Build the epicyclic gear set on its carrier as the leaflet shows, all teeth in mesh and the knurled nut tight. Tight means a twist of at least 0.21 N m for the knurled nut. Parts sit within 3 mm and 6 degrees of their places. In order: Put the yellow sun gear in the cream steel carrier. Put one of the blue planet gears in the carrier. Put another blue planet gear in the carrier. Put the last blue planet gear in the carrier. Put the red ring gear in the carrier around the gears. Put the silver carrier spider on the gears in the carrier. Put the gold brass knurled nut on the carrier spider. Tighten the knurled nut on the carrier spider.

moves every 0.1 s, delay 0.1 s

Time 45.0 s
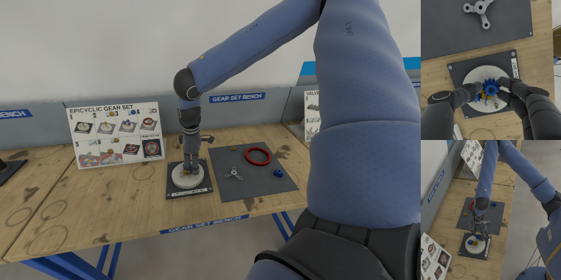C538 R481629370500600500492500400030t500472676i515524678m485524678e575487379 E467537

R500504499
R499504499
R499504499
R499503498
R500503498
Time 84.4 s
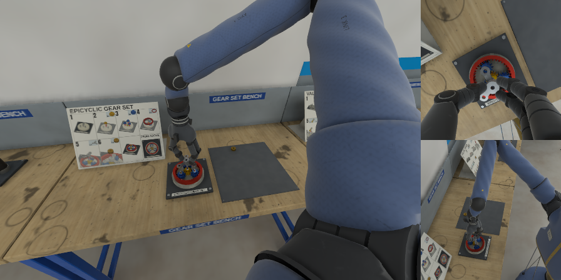C538 R472621373500600500594500467017t500480677i515520678m485520678e569484378 E467537

R499501498500498500500
R499502498
R500503498
R500504499
R500504499
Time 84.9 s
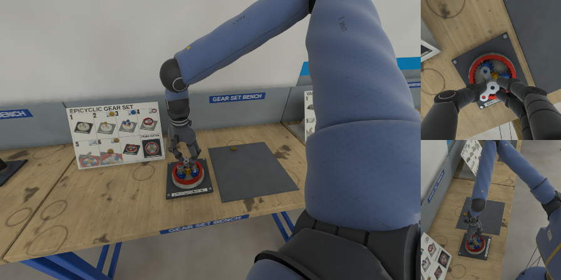C538 R472623373500600500595500468017t500480677i515520678m485520678e568484379 E467537

R500504499
R500504498
R500504498
R500504499
R499504499
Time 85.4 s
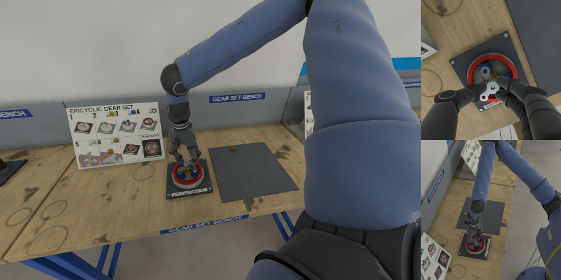C538 R472627373500600500595500468017t500480677i515520678m485520678e567486380 E467537

R499503499
R500503498
R500504498
R500504499
R499504499e501508505
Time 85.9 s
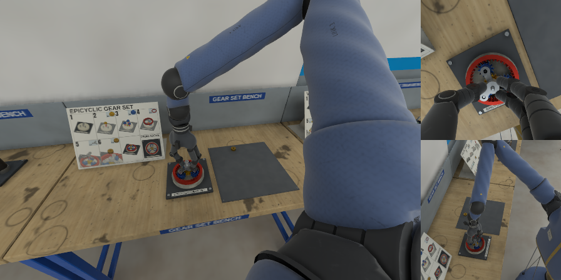C538 R472630373500600500595500468017t500480677i515520678m485520678e566487381 E467537

R499504498
hold
R500498499i500492497
hold
hold
hold
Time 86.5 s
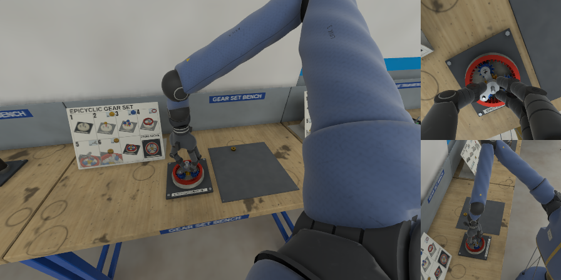C538 R472631373500600500595500468017t500480677i515520678m485520678e566489382 E467537

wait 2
R500500498501495500500
R501500497501492500500
R501501497500501500500
R500501498500511500500
R500500499500507500500
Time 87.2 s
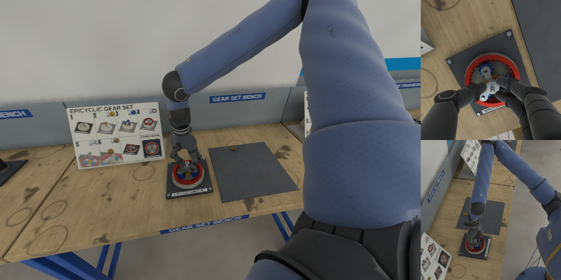C538 R472631373500600500595500469017t500480677i515519677m485520678e566489382 E467537

R499501499500499500500t500507497i500495498m500494498
R499501499500497500500t500502499i500498499m500498499
R499502499t500499500i500501500m500501500
Rt500498500i500502500m500502500
R499501499t500496500i500503500m500502500
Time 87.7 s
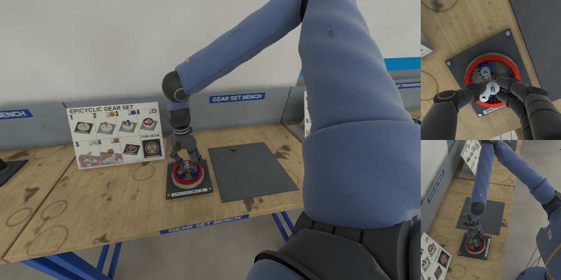C538 R472632373500600500595500469020t500479677i515521677m485522678e565489382 E467537

Rt500495500i500504500m500503500
R499498498t500494500i500506500m500505500
R499491498t500496500m500505500
R500482499500499500500i500501500m500503500
R504471502500495500500m500499500e516491491
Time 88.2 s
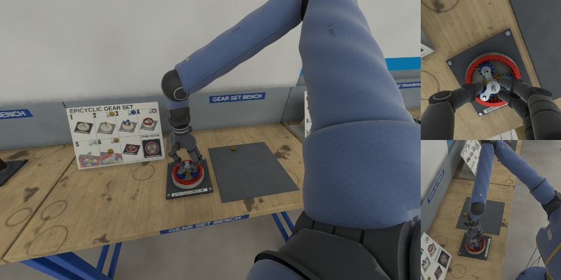C538 R472630373500600500595500469032t500473677i515527678m485527678e566488381 E467537

R509465506500491500500m500499500e524489488
R521476515500487500500i500500501m500499500e531495490
R532492524500483500500t500499500i500501501m500501500e536506494
R537500528500482499500e538511496
R538501528500482499500t500499500i500501500
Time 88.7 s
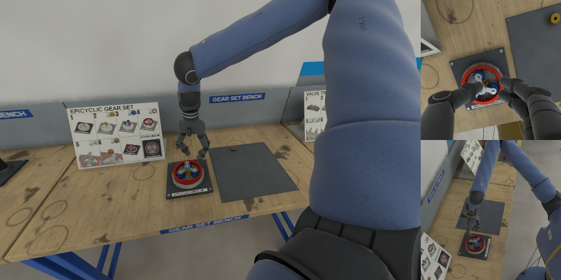C538 R483619382499600500600501491033t500472677i515527678m485527678e580485376 E467537

R537501528500481500500
R537500528501481500500
R537501527501482499500
R537501528501482499500e527513494
R537502528501482499500e528514494
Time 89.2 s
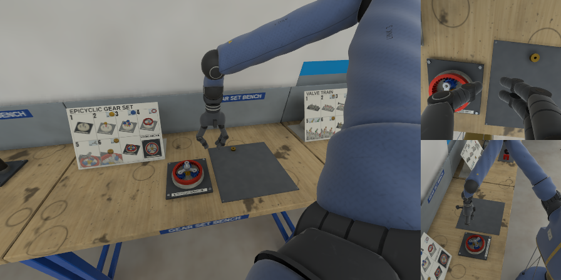C538 R503620398499600499596501527034t500471677i515528678m485527678e599490371 E467537

R537504528501482499500e525513494
R536510527501482499500
R534515526501482499500
R531520524501483499500
R526522520501485500500
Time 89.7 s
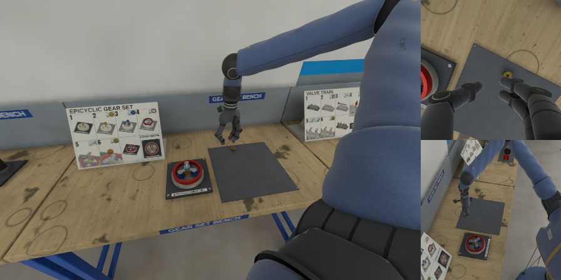C538 R523626414499600499582501558034t500471677i515528678m485527678e613496368 E467537

R519519514501491500500
R513512509
R506505504501500499500
hold
hold
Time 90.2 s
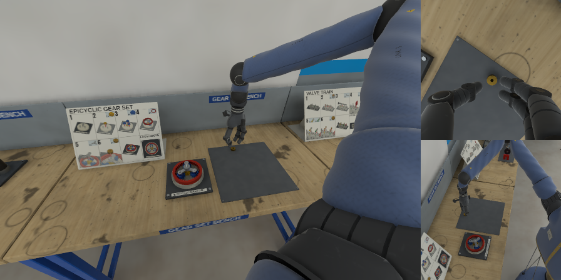C538 R531634420500600500575501566034t500471677i515528678m485527678e616501368 E467537

hold
hold
R499505498e501508504
R498512498e500510506
R499516498e497511507
R499517499
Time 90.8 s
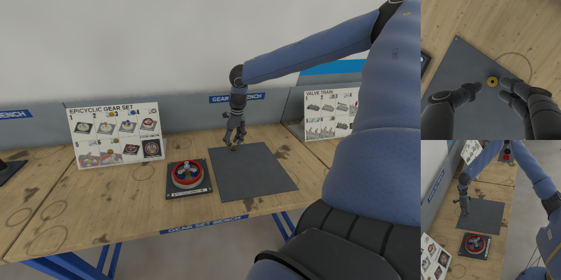C538 R530637420500600500575500566034t500471677i515528678m485527678e616503370 E467537

R500515499
R500511498
R500505498
hold
hold
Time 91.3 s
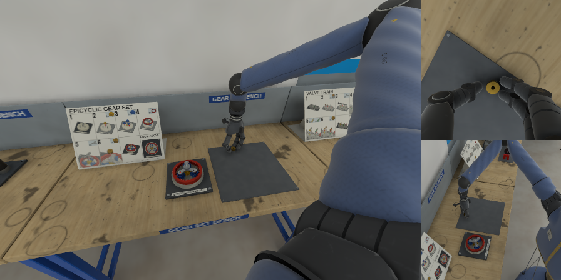C538 R530644420500600500575500566034t500471677i515528678m485527678e614506372 E467537

Rt500505500i500495500m500495500
hold
Rt500505500i500495500m500495500
Rt500505500i500495500m500495500
Rt500505500i500495500m500495500
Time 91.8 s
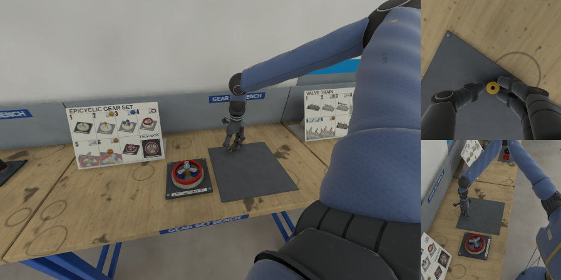C538 R530644420500600500575500566022t500477677i515522678m485522678e614506372 E467537

Rt500505500i500494500m500495500
Rt500502499i500498499m500499499
Rt500505498i500496498m500496498
Rt500509496i500493497m500494497
Rt500510496m500493497
Ri500492498m500493498
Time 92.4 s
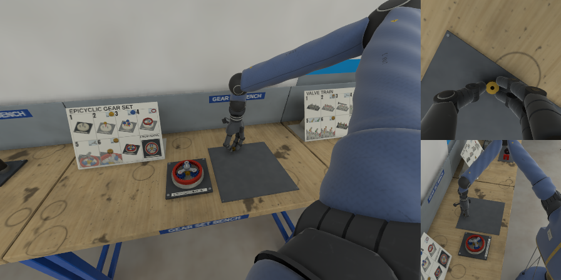C538 R530644420500600500575500566018t500479676i515520678m485520678e614506372 E467537

hold
hold
R499490499
R498480498500499500500
R494469494500495500500
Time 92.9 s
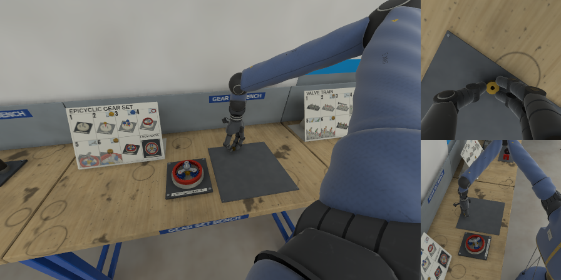C538 R530642420500600500575500566017t500480676i515519678m485520678e615504370 E467537

R488462489500490500500e499484493
R479462482500486500500e493482495
R471467476500483500500e485479497
R467474473500482499500e479479500
R465480471499482500500
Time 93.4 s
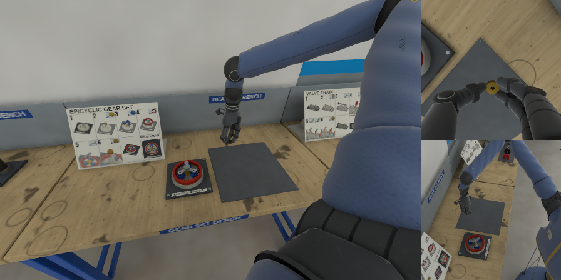C538 R521626413499600501560500580017t500480676i515519678m485520678e612495368 E467537

R463488469499482500500
R462493468499482500500
R461496467499482500500e471490508
R461498467500482501500
R462499468500482501500
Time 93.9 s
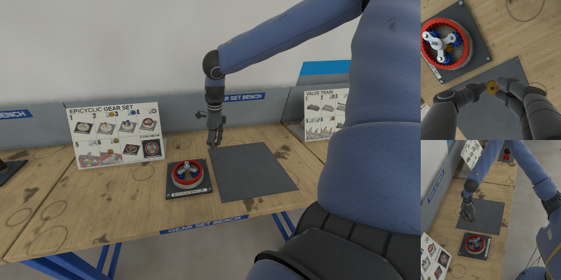C538 R499620395501600500525500597017t500480676i515519678m485520678e592483370 E467537

R461498467499482501500
R461498467499482501500e470502512
R462498469499483501500e475511516
R468499473499488501500e475508512
R473500477500493501500e480509511
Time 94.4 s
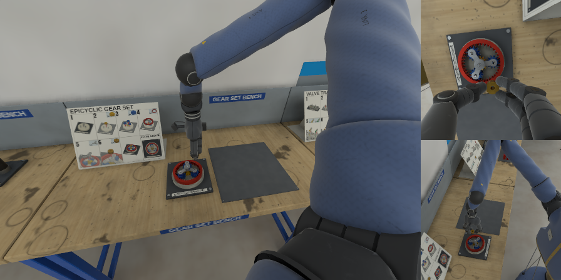C538 R481620380501600500495500600017t500480676i515519678m485520678e577481375 E467537

R482502484e489515512
R491504491e497517511
R496503496e501512507
hold
hold
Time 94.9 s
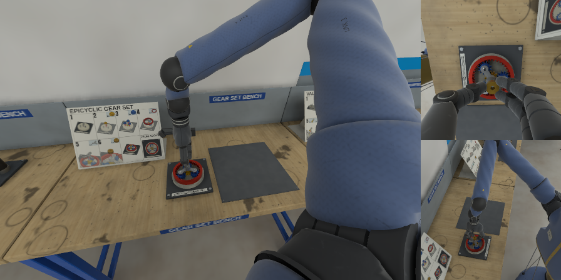C538 R472622372500600500489500599017t500480676i515519678m485520678e570485379 E467537

hold
hold
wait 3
R501499498
R502501497
R501503497
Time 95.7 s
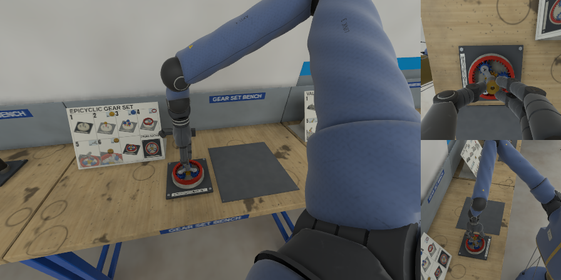C538 R473622372500600500489500599017t500480676i515519678m485520678e570485379 E467537

R500503498
R499503499
R499503499
R500503498
R500503498
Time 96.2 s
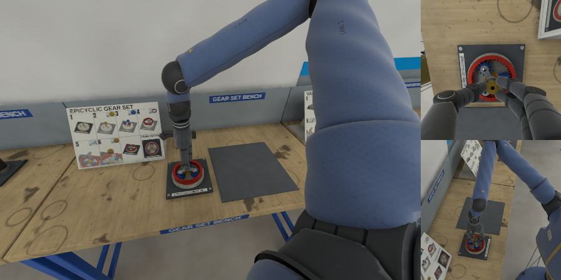C538 R473625372500600500489500599017t500480676i515519678m485520678e569487380 E467537

R500504499
R499503499
hold
hold
R500500498500503500500
R499500498500508500500e503509505
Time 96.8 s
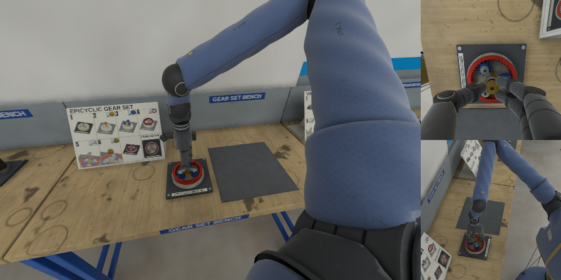C538 R473626372500600500489500599017t500480676i515519678m485519678e569487381 E467537

R499500498500523500500e504516508
R499500499500539500500
R498500499500546500500e503511506
R498500499500548500500
R499500499500548500500e503510505
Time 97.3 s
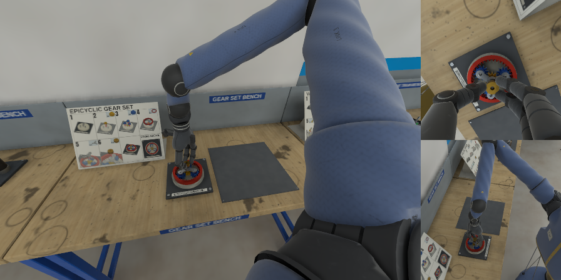C538 R472627372500600500547500588017t500480676i515519678m485520678e570492383 E467537

R499500499500547500500
R499500499500547500500e503509504
R499500499500548500500
R499500500500548500500t500508498i500492497e504510504
R500500500500548500500
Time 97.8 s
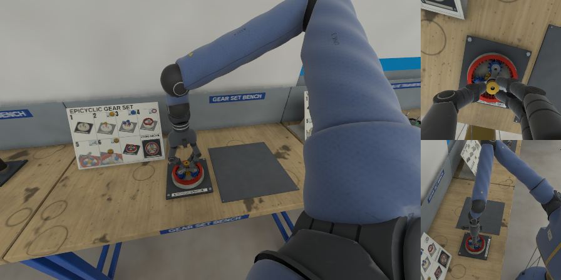C538 R472626372500600500598500518017t500480676i515519678m485520678e571495384 E467537

R500500499500548500500e504509504
R500500499500547500500
R500500499500547500500e504509504
R500500499500548500500
R500500499500548500500e502509503
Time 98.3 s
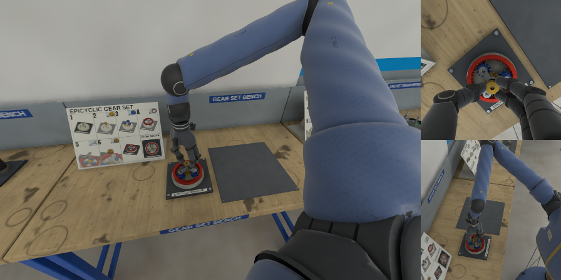C538 R472627373500600500575500434017t500480676i515519678m485519678e572498386 E467537

R500500499500547500500
R500500499500547500500e504508503
R501500498500548500500e503509503
R501500498500548500500e502510503
R500500498500548500500
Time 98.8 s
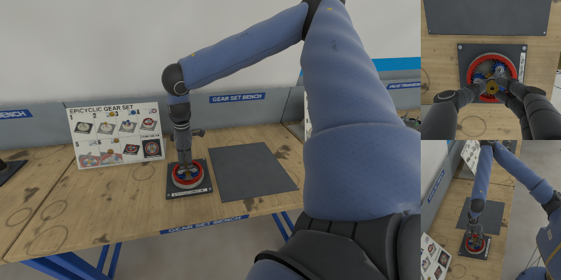C538 R472627373500600500505500400017t500480677i515518678m485519678e573500387 E467537

R500500498500547500500e503509503
R500500498500547500500
R500500498500548500500e503509503
R500500498500548500500
R500500498500547500500e503509503
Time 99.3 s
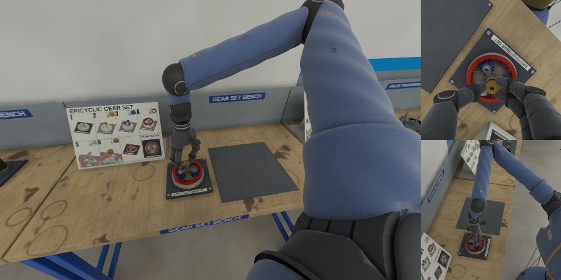C538 R473627373500600500425500434017t500479677i515518678m485519678e574503388 E467537

R500500497500547500500
R500500497500546500500
R499500497500546500500
R499500497500547500500
R499500498500546500500
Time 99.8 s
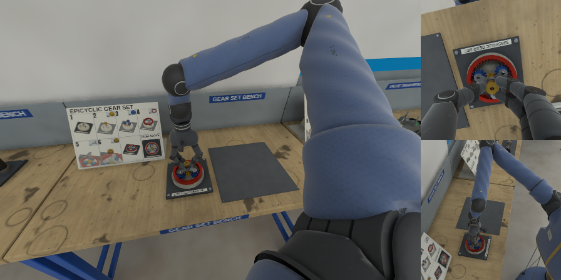C538 R473627372500600500403500524017t500480677i515518678m485519678e574504388 E467537

R499500498500541500500e499491496
R499500498500534500500
R499499498500520500500
hold
hold
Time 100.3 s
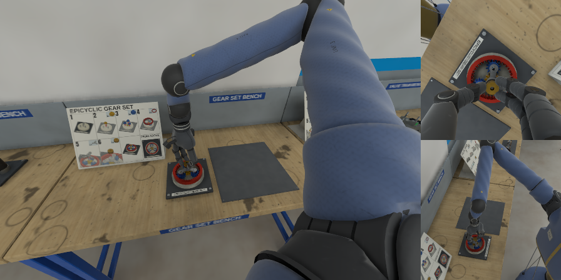C538 R473626372500600500432500573017t500480677i515518678m485519678e573500387 E467537

R500500498500498500500t500507497i500496498m500496499
R500500498500493500500t500502499i500498499m500498499
R500500499500477500500t500499500i500501500m500501500
R500500499500461500500t500498500i500502500m500502500
R500499499500454500500t500497500i500503500m500504500e502498499
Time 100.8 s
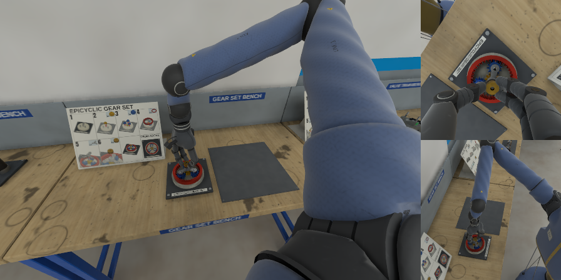C538 R473627372500600500421500562018t500479676i515519678m485520677e573500386 E467537

R500499500500452500500t500496500i500504500m500504500
R500499500500452500500t500492500i500507500m500508500e501498499
R500498500500452500500t500494500m500505500
R500498500500452500500i500505500e501498499
R499498500500453500500
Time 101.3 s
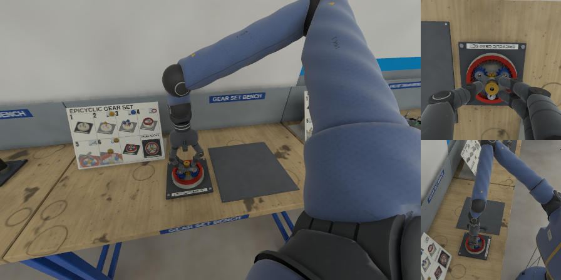C538 R473627373500600500403500476034t500471677i515526678m485528678e572497385 E467537

R498499500500453500500e499498499
R498499499500452500500
R499499499500452500500e500497499
R499498499500453500500
R499499499500453500500e499498499
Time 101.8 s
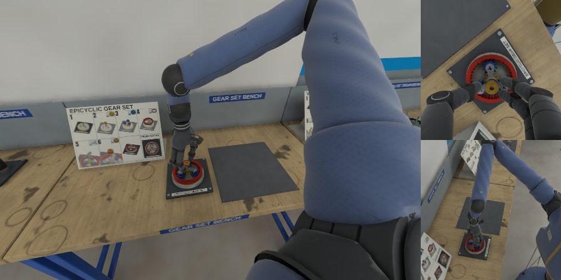C538 R473627373500600500459500409036t500470677i515529678m485528678e571494384 E467537

R498498499500452500500
R498498498500453500500e499497499
R498498498500453500500
R499499498500452501500
R499499498500452501500e500498498
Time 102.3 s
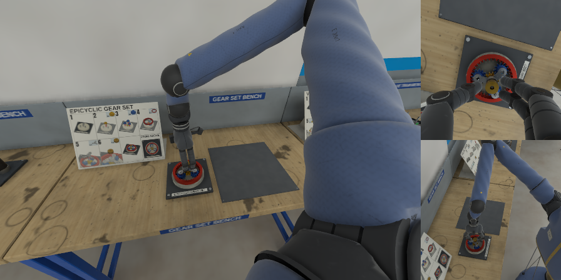C538 R472627373500600500555500416036t500470677i515529678m485528678e569490382 E467537

R499499497500453500500
R499499498500453500500e499498499
R499498498500453500500
R500498497500453501500e501497498
R500498497500452501500
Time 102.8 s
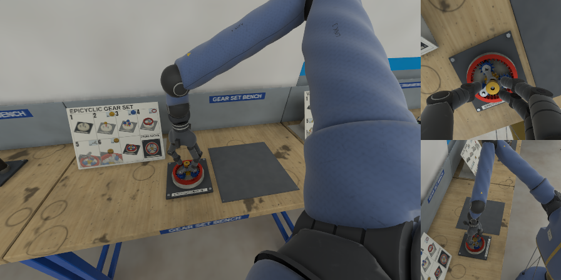C538 R472627373500600500598500482036t500470677i515529678m485528678e567487381 E467537

R500499498500452500500e500498499
R500499497500452500500
R500499497500453500500e500497498
R500498498500453500500
R501498498500452500500t500505500i500496500m500496500e501497498
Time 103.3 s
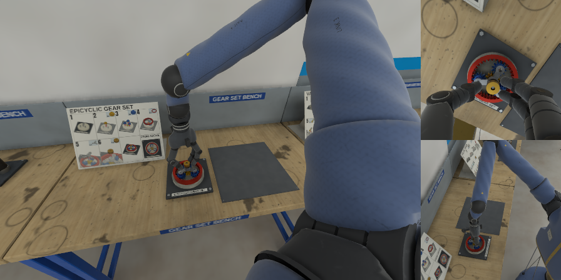C538 R472627372500600500574500567036t500470677i515529678m485528678e566484379 E467537

R501498498500452501500
R501499498500454501500t500505500i500496500e503501500
R501499499500460500500t500505500i500496500m500496500e507513508
R501499499500469500500t500505500i500496500m500496500
Rt500505500i500496500m500496500
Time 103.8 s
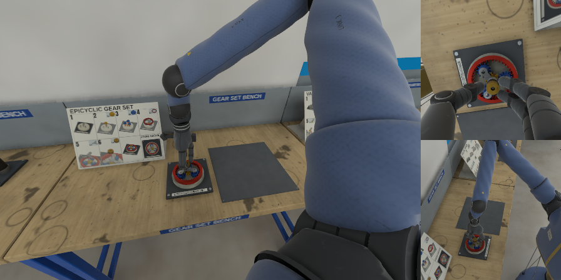C538 R473627372500600499491501600024t500477677i515524678m485523678e568485379 E467537

R499498498501504500500t500505500i500496500m500502500e498497498
R499498498501525499500t500499500i500496500e498500500
R498499498500541499500t500501499i500501500m500499500
R498500499500547500500t500505498i500498499m500496499
R500499500500548500500t500509497i500496498m500493498e505509505
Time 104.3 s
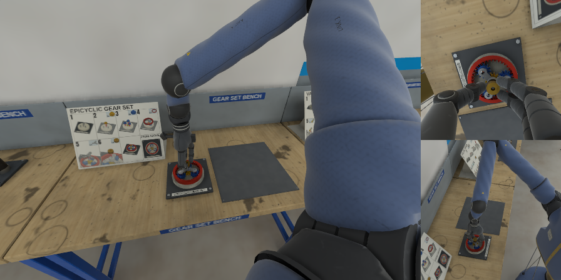C538 R472627372500600500527500596020t500480676i515521678m485524678e566485379 E467537

R500498499500548500500t500510497i500493498m500491498
R499499499500548500500m500493498e505509505
R499499499501548500500
R500499500501548500500i500493498e504509505
R500499500500548500500
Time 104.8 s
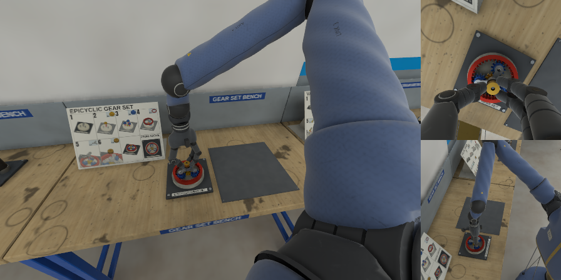C538 R472627372500600500593500538017t500481676i515520678m485521678e568488381 E467537

R500499499500547500500e505510505
R500499499500547500500
R500499499500548500500
R500499499500548499500e503509505
R501499499500547499500
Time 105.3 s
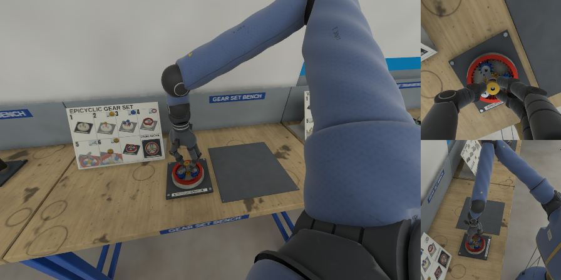C538 R472627373499600500591501458017t500481676i515520678m485521677e569490382 E467537

R501499499500547500500
R501498498500548500500e505509504
R501499498500548500500
R500499498500548500500e504509504
R500499497500548500500
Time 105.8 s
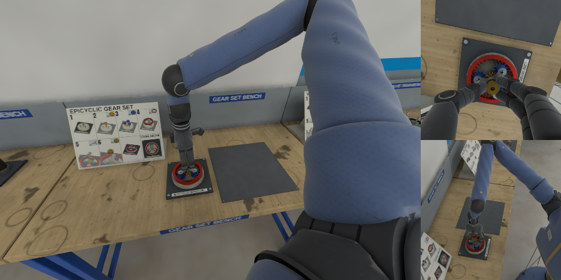C538 R473627373500600500513500401017t500481677i515519678m485521677e571495384 E467537

R500499497500547500500e503509503
R500499497500547499500
R500499497500548500500e504508503
R500499497500548500500
R500499497500547500500t500511496i500495498m500496499e504509504
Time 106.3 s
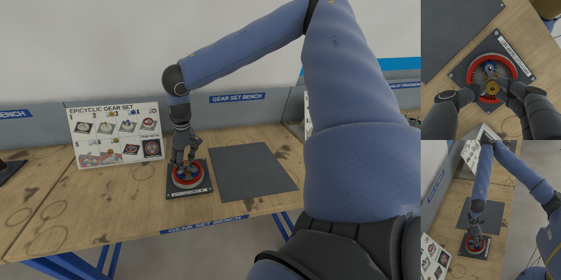C538 R473627373500600500430500429017t500480677i515519678m485520677e572497385 E467537

R499499497500547500500
R499499497500548500500e504509503
R499499497500548500500
R499499497500548500500e503509503
R498499497500547500500
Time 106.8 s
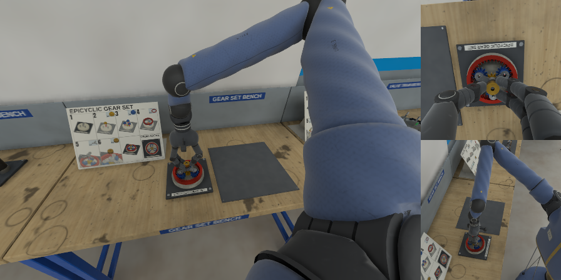C538 R473627372500600500400500503017t500481677i515520678m485521677e573499386 E467537

R498499498500547500500e503508503
R498499498501545500500
R498499498501538500500e503507503
R498499498500522500500
R499499499
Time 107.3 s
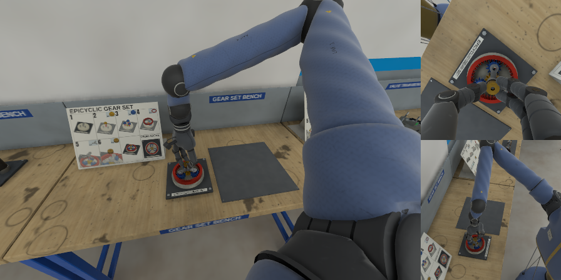C538 R473627372500600500438500579017t500481676i515520678m485521678e573502388 E467537

hold
hold
R499499499500498500500t500507497i500496499m500497499
R499499499500493500500t500502500i500499500m500499500
R500499500500477500500t500499500i500501500m500501500
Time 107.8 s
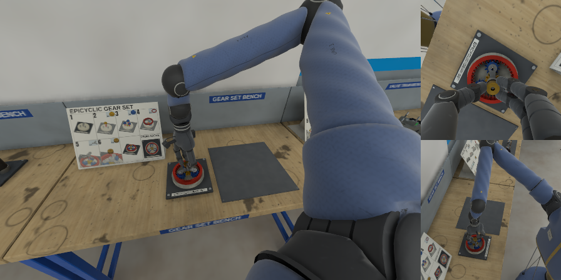C538 R473627372500600499438501579017t500481676i515520678m485521678e573502387 E467537

R500499500500461500500t500498500i500502500m500503500e503500500
R500499500500454500500t500497500i500504500m500504500
R500499500500452500500t500494499i500505500m500506500e501498499
R500498500500452500500t500491499i500506500m500505500
R500498499500452500500e502499499
